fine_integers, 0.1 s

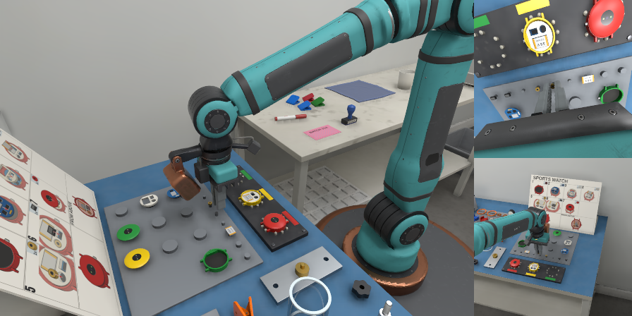R 600 -10 844, 0 0 -100, -20 98 0, 9. Camera 707 527 1302, -23 -82 -53, -96 29 -3
59992,-997,84419,-3130,31248,-62,852

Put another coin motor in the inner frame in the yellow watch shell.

54906,-1737,85618,-3127,31251,-61,627
